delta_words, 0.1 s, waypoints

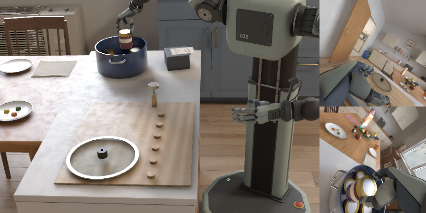R -193 767 2074, -2 100 -1, -89 -1 45, 49, tips 13 10 104, 20 73 105, 5 71 105, -8 36 47. L 228 739 1285, -71 14 69, 70 0 72, 71, tips 13 2 104, 17 -81 106, 3 -81 106, -11 -82 102. Base. Camera 1792, -2 49 87, 100 5 0

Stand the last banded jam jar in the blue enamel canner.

R left 13 up 2 away 67 tipnear 1 cw 1 close 16t504539487i498478497m500479495r500499500 L right 0 tipaway 0 open 1t500501500i500500500m500500500r500499500 B500500500
